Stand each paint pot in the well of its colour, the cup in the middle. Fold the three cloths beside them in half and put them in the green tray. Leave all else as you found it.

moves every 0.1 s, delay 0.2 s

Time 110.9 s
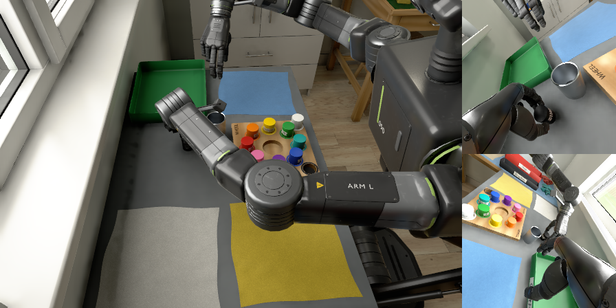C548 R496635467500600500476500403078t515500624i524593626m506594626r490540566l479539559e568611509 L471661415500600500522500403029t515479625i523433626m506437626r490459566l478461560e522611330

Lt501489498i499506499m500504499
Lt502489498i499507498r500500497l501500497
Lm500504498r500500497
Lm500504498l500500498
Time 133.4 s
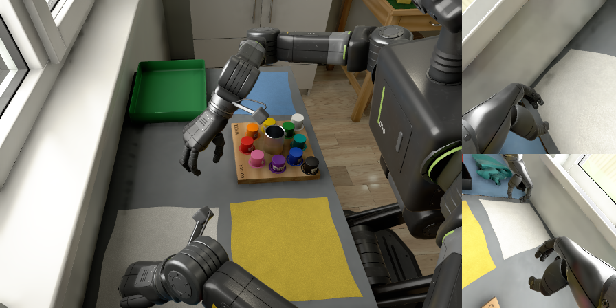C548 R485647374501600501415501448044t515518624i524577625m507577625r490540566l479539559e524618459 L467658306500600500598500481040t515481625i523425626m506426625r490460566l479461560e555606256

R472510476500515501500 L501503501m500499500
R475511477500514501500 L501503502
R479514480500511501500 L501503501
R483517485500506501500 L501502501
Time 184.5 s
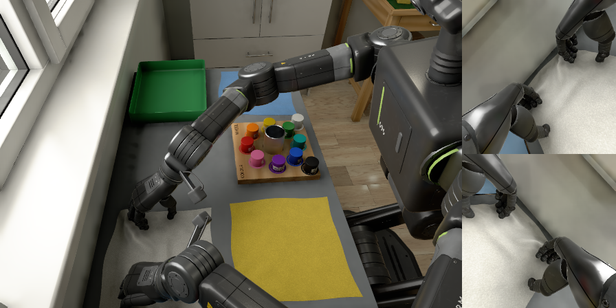C548 R459667352500600500407500463045t515517625i521577625m504577625r487578622l472580609e522625430 L465667310500600500598500479045t515484624i521423625m504423625r488422622l472420609e553612259

hold
Rt500503500i500498500m500499500r500494500l500494500 L500501501t500497500i500501500r500505500l500504500
R500502500t501509499i500495500m500498500r500493500l500493500 Lt501489499i500505500m500502500r500506500l500505500
R499502500t501519497i500491499m500495499 L499501501t502477495i500510498m500505499
R499502500t503529492i500486497m500492498l500497500 Lt503467490i499517497m500509498r500503499l500503500
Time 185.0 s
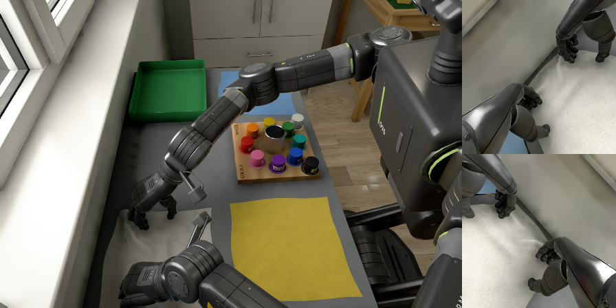C548 R459667352500600500407500463045t515517625i521576626m504577625r487575622l472577609e522625430 L465667310500600500598500479045t515484625i521424625m504423625r488424622l472423609e552612259

R500502500t502527491i500483496m500490498r500497500l500496500 L499501501t502474491i499516497m500510498r500504499l500504500
R501501501500500500500t501512496i500487497r500495500l500495500 Lt501489497i500509499r500505500l500506500
R501500501t499498502i500495500m500496500r500494500l500494500 L500500501t498524508i501490503m500499502r500500501l501500500
R500500501t499492505i500501502r500495500 L500499501t498525508i501490503m500498503r500499500l501499500
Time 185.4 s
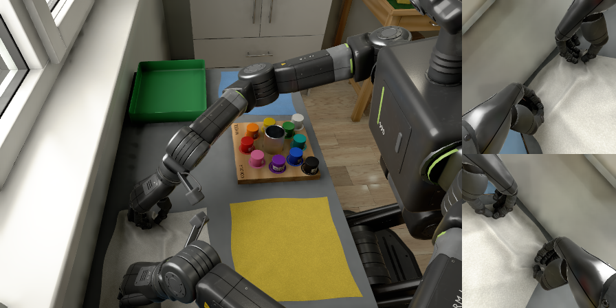C548 R458668351500600500407500463001t517547617i521560622m504567623r487569622l472570609e522625429 L464668310500600500598500479000t517451616i520440623m504432623r488431621l472429609e552612259

R499500500t499490504i500503501m500500501r500498500l501499500 L499500501i500489502r500499500
R499500500t499487504i500507502m500502502r500503500l501503500 Li500491502m500497502
Rt499485503i500510502m500504502r500505500l500505500 L499501501i500493501m500497502
R500500500t499488503i500509502r500505500 Lt499503501m500496502
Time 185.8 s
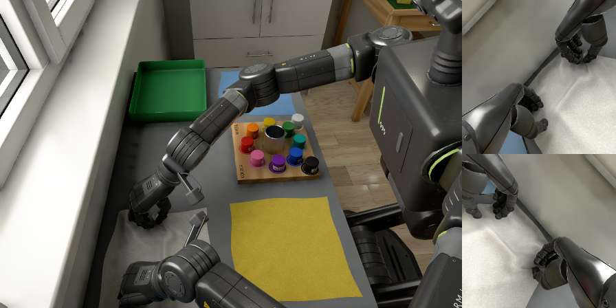C548 R458668351500600500407500463010t516538621i521560623m504565624r487564622l472567609e522625428 L463667310500600500598500479025t516473624i521433625m504433625r488430622l473428609e552612259

Rt499489502i500508501m500505501 Lm500495502
Rt500490501i500507501
Rt500490501m500503501 Lm500494502
Rt500491501 Li501497501
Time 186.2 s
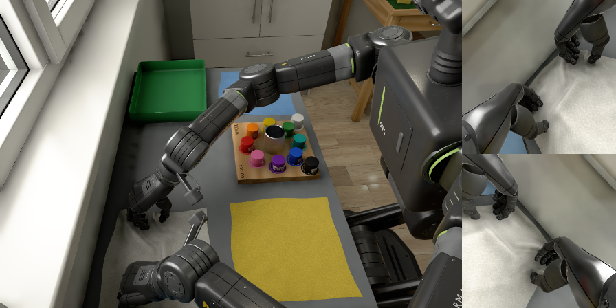C548 R458667351500600500407500463026t515528624i521569625m504569625r487570622l472571609e522624428 L463667310500600500598500479030t515476625i521430625m504433625r488430622l473428609e551612260

Rt500492501 Lt500499500m500494502
Lm500493502
Rt500499500i500501500m500501500r500497500l500498500
Rt500506500i500497500m500499500r500495500l500496500 Li500498501
Rt501512498i500494499m500497499
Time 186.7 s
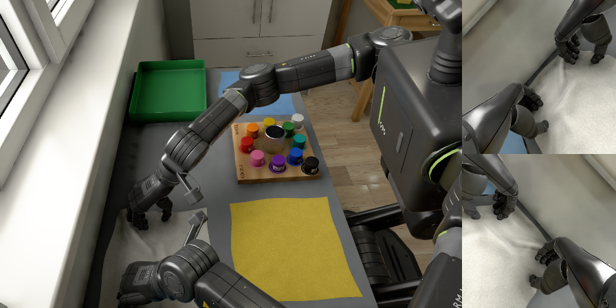C548 R458667351500600500407500463032t515523624i521570625m504569625r487570622l472571609e522624428 L463667310500600500598500479030t515476625i521430626m504432625r488430622l473428609e551612260

R501499501t501517496i500491498m500496499 L500499501500500500500m500494501
R500495501t501514496m500496499r500498500l501498500 L500496501500500501500i500499501r500501500l500501500
R500491501499500501500t500503499i500499500m500501500r500501500l500501501 L500492501t500505500i500492500m500490500r500495500l500495500
R501488501t499484503i500513502m500512501r500512501l500511502 L501489501t500511500i500487499m500486499r500489500l500491500
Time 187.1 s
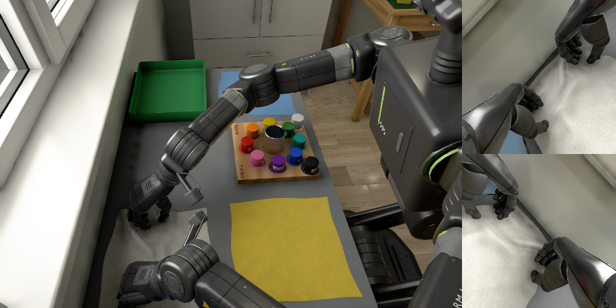C548 R458667351500600500407500463014t516536622i521564624m504566624r487565622l472567609e522625428 L463667310500600500598500479031t515475625i521430626m504429626r488430622l473428609e551612260

R502490501t499469504i500525502m500517502r500519501l499521500 L502489501t500516500i500486499m500488499r500485500l500485500
R502492501t500469503i500524501m500520501r500522500l499521498 L501492501t500518500i500486499m500489499r500483500l500486500
R501495501m500514500r500515499l501513497 L500495501t500514500i500490500m500492500r500487500l500490499
R500496501t500492499l501506498 L500496502m500495500
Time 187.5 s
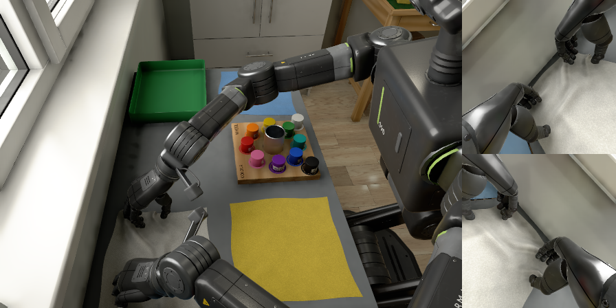C548 R458664351499600499407499463057t515512625i521585626m504582626r487583623l471587610e522623429 L463664310499600500598501479063t515491625i521413626m504412625r488414622l472413609e552611259

R500496501 L500496502i500498500l500496499
Rl500501500
hold
hold
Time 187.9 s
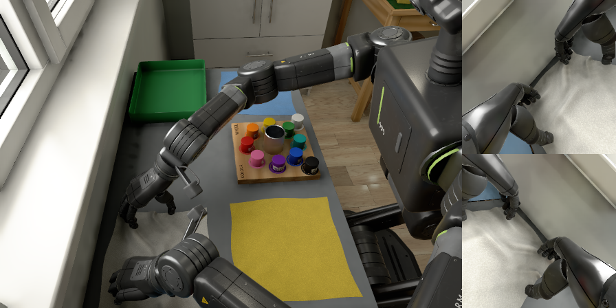C548 R457663351499600499407499463071t515504624i521590626m504590625r487591622l472593608e522623429 L463663311499600500598501479076t515499625i521408626m504408625r488407622l472407608e551611259

hold
L500499501
R501500501 L500500501
R500501501 L500501502
R500502501 L501502501
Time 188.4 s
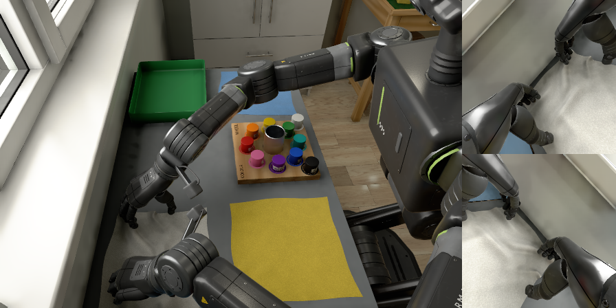C548 R457663351499600499407499463071t515504624i521590626m504590625r487591622l472592608e522622429 L462663311499600500598501479076t515499625i521408626m504408625r488407622l473407608e551611259

R501502501 L501502501
R501503501 L501503501
R501504501 L500504501
R501505501 L501505501e498499501
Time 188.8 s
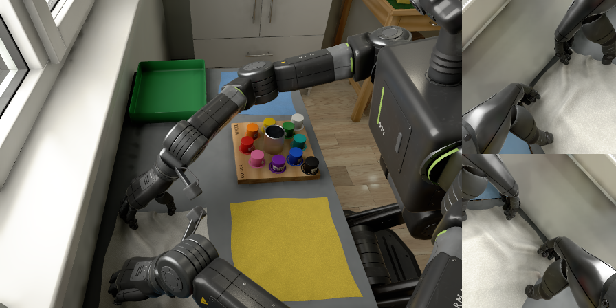C548 R457664351499600499407499463071t515504624i521590626m504590625r487591622l472592608e522623429 L462664311499600500598501479076t515499625i521408626m504408625r488407622l473407608e551611260

R501506500 L501505501
R501506501 L501504501
R501504501 L501504501
R501503501 L501503501
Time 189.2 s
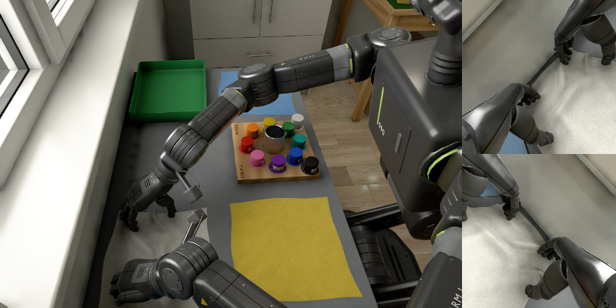C548 R457667351499600499407499463071t515504624i521590626m504590625r487591622l472592608e522625428 L462667311499600500598501479076t515499625i521408626m504408625r488407622l473407608e551611260

L501502501t500497500i500502500m500501500r500505500l500503501
Lt500491500i500505500m500503500r500506500
Lt501486501i500507501m500504500l500503501
Rt500499501 Lt501488500i500505500m500505500r500503500l500501500
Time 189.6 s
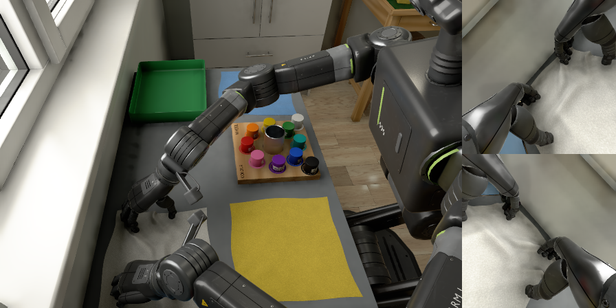C548 R457667351499600499407499463071t515504624i521590626m504590625r487591622l472592608e522625428 L462667311499600500598501479076t515499625i521409626m504408625r488410622l473410609e551612260

Lt501492500r500503500l499501500
Lt500495500i500500499l499501499
Li500501500m500503500r500504500l499501499
Rr500498500l500498501 Lt500497500i499500500l499500498
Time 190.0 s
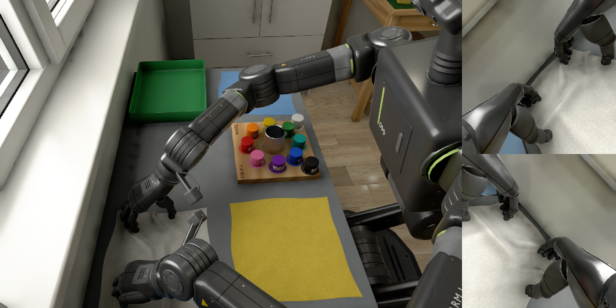C548 R457667351499600499407499463071t515504625i521590626m504590625r487591622l472592608e522625428 L462667311499600500598501479066t515494625i521415625m504412625r488415622l473417611e551612260

Rt501505500i500498500m500498500r500495500l500495501 Lt500498500
Rt501516499i500492500m500495499 Lt500495500i500501500
Rt502528497i500486500m500492499 Lr500501500
Rt502533495i500484499m500490499r500497500l500498500
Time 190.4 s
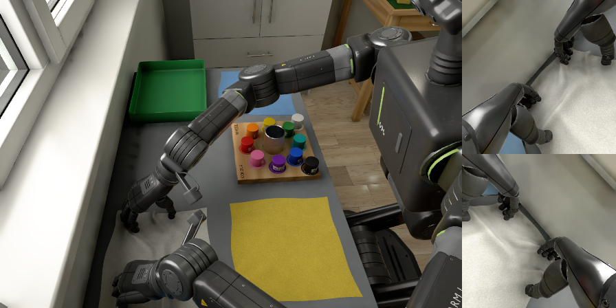C548 R457667351500600499407499463070t515505625i521589626m504590625r487587622l472588609e522625428 L462667311499600500598501479066t515495625i520415626m504412625r488418622l472418609e551612260

Rt500492500i500506500m500503501r500503500l501501500 Lm500503500r500501500
Rt499477501i500512500 Lt500497500m500502500l500501500
Rt499476502i500515500l501501500 Li500499500
Rt499483500i500505499 Lt500498500r500501500
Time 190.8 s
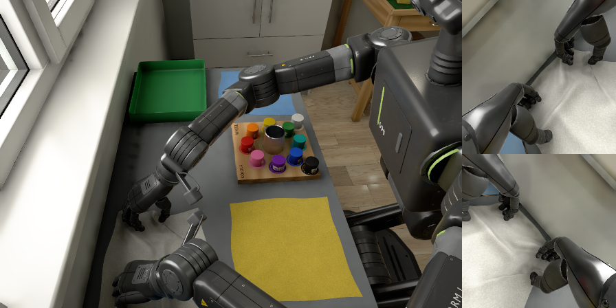C548 R457667351499600499407499463052t516519624i521585626m504586625r487588622l473588609e522625428 L462667311499600500598501479065t515494625i521416626m504413625r488419622l472417609e551612260

Rt499486500i500500499l500501500
R501499501t500487499i500498500l500501500 L501499501
Rl500501500
Rt500495499l500502500
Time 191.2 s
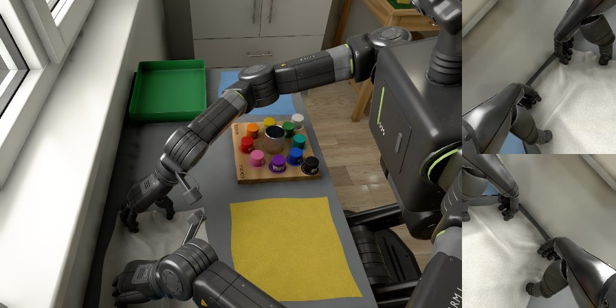C548 R457667351499600499407499463068t515506625i521589625m504588626r487589622l473589609e522625428 L462667311499600500598501479065t515495624i521415626m504413625r488419622l472418609e551612260

Rt500504500
Rt500506501
R501499501
R501500501t500503500 L502500500r500497500l500497501
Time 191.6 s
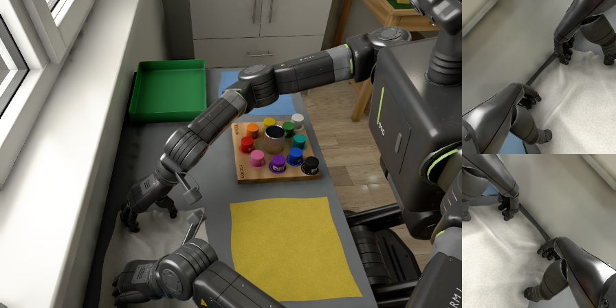C548 R457667351499600499407499463071t515502624i521588625m504588625r487589622l473589609e522625428 L462667311499600500598501479064t515493624i521415626m504414625r488419622l472418609e551612260

Rt500502500 L502501499t500497500i500501500r500498500l500498500
R501501501 Lt501489500i500506500m500503500r500501500l501501500
Rt500502500 Lt501481498i500510499m500506499l501503500
R501500501 Lt501481498i500509499r500503500l500503500
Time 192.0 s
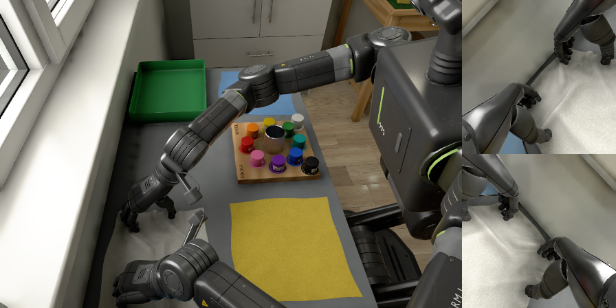C548 R457667351499600499407499463070t515504624i521588625m504589625r487589622l473589609e522625428 L463667311499600500598501479061t515492624i521417626m504414625r488418622l472416609e551612260

Rt500503500 Lt501487499m500506500r500505500l500505500
Lt500495500i500504500m500505500r500508500l500507500
Lt500500501m500505500r500508500l500507500
L501500501t500501500l500506500
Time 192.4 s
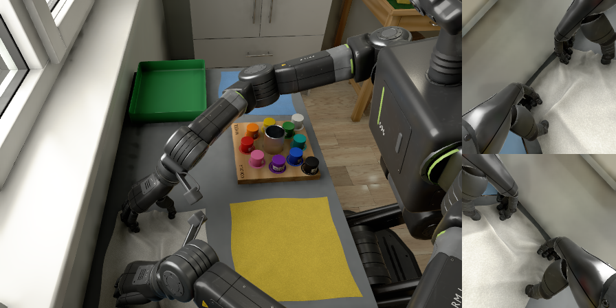C548 R457667351499600499407499463069t515504624i521588625m504589625r487589622l473589609e522625428 L462667311499600501598501479038t516476623i521426625m504421625r488424622l473422609e551612260

Rt500503500 Lm500503500r500504499l500504500
Lt500502500r500503500l500503500
Rm499499499 Lt500502501
Lt500503501
Lm500501501r500501500l500501500
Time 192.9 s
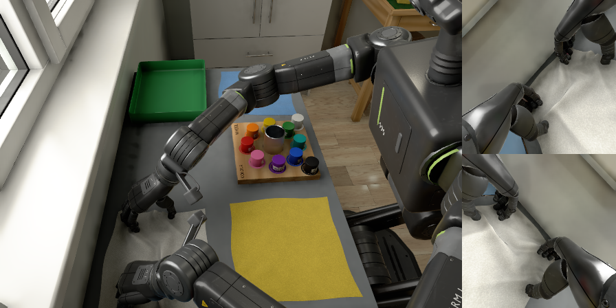C548 R457667351499600499407499463068t515505624i521588625m504589625r487589622l473589609e522625428 L462667311499600501598501479034t516477624i521428625m504426625r488431622l472429609e551612260

hold
Rm501500501 Ll500501500
Lt500502500r500501500l500501500
Li500501500
hold
Rm500501500
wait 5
Rt500502501
hold
hold
hold
Rt500501500
hold
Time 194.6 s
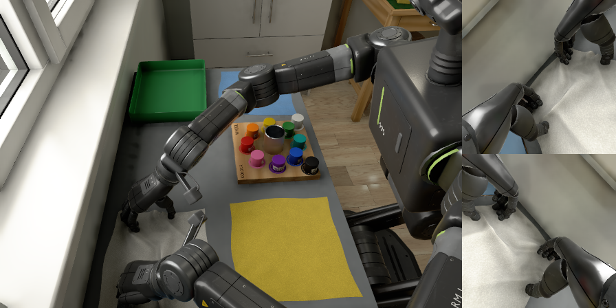C548 R457667351500600499407499463068t515506624i521588625m504589625r487589622l473589609e522625428 L462667311499600500598501479035t515478624i521429625m504427625r488433622l472431609e551612260

hold
hold
Rt500501499
hold
hold
hold
hold
hold
hold
hold
Rt500501501
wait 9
Lt500502501i500499501r500499500l500499500
Rt501500499 Lt500506501i500495501m500496500r499493500l500493501
Lt500510500i500491500m500492500r500487500l500487500
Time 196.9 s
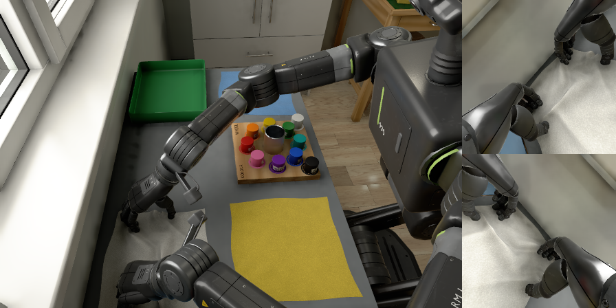C548 R457667351500600499407499463068t515506625i521588625m504589625r487589622l473589609e522625428 L462667311499600500598501479035t515478624i521428625m504427625r488433622l472431609e551612260

Lt500511500i500490500m500491500r500486500l501489500
Lt500511500i500492500l501491499
Lt499509500m500495500
Lt499508500i500499500m500496500l500498500
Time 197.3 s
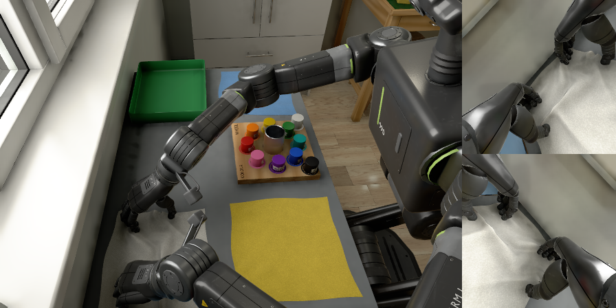C548 R457667351499600499407499463068t515505624i521588625m504589625r487589622l473589609e522625428 L462667311499600500598501479051t515485624i521418625m504420625r488418622l473417610e551612260

Rt500501501 Lt500507500
hold
hold
hold
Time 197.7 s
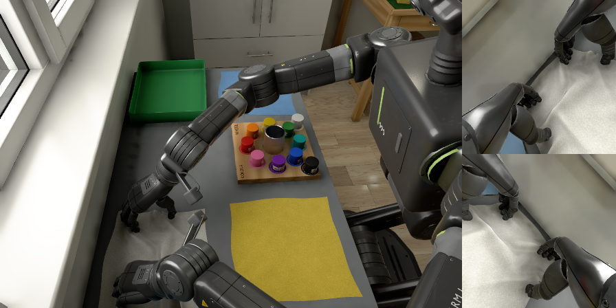C548 R457667351499600499407499463068t515505625i521588625m504589625r487589622l473589609e522625428 L462667311499600500598501479059t515491624i521417625m504416625r488417622l473415610e551612260

Lt500502501
Lt500501501
Lt500499501i500501500r500502500l500501500
Lt501492500i500503500m500502500r500505500l500505500
Lt501484498i500508499m500504499
Lt502474495i500512498m500507499
Lt502477496i500510499m500506500r500503500l500502500
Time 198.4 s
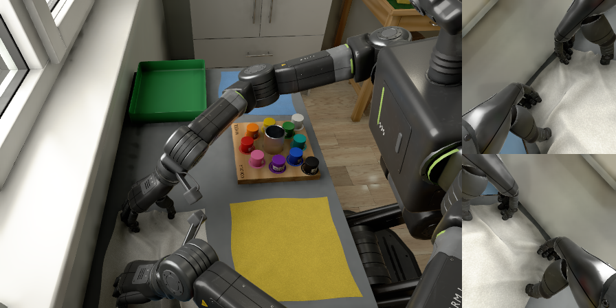C548 R457667351500600499407499463068t515506625i521588625m504589625r487589622l473589609e522625428 L463667311500600500598501479056t515490625i521419625m504417625r488420622l473419610e551612260

Lt500512501i500492501m500497501r500495500l500495500
Lt499520503
Rt501500500 Li500488501m500494501
Lt499511500m500498500
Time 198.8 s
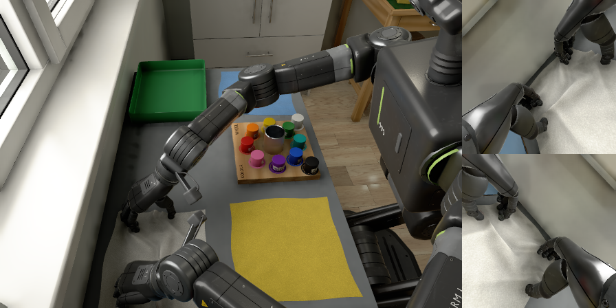C548 R457667351500600499407499463068t515506625i521588625m504589625r487589622l473589609e522625428 L462667311499600501598501479045t516480624i521421625m504419625r488418622l473416610e551612260

R501499501 L501499501t499509500i500499500
Lt499509500
Lt500507500i500501500
Lt500504500
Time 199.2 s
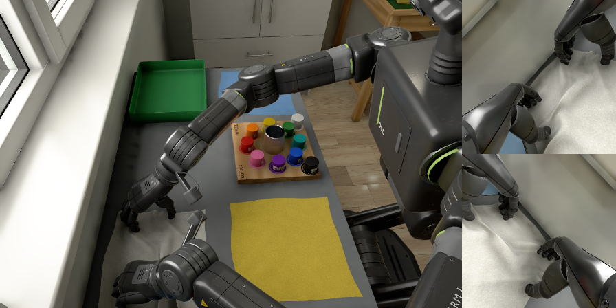C548 R457667351500600500407499463068t515506625i521588625m504589625r487589622l473589609e522625428 L462667311499600500598501479057t515489624i521417626m504417625r488417622l473415610e551612260

Lt500501500
Rt500499499 Lt500497501i500501500
Lt500496501
Lt500496500
R501500500 L501500500t501496500
Rt500501501 Lt501496499
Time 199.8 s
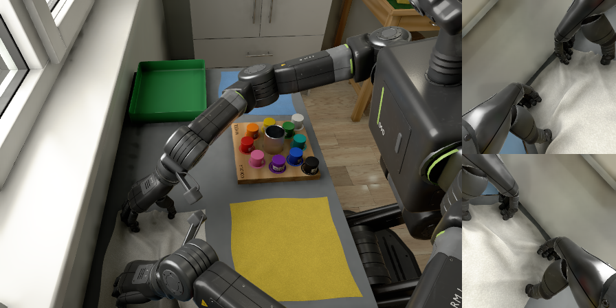C548 R457667351499600499407499463069t515505624i521588625m504589625r487589622l473589609e522625428 L462667311499600500598501479058t515491625i521418626m504417625r488417622l473415610e551612260

Lt501496499
hold
hold
Lt500501501
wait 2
Lt499502500
hold
Lt499503500
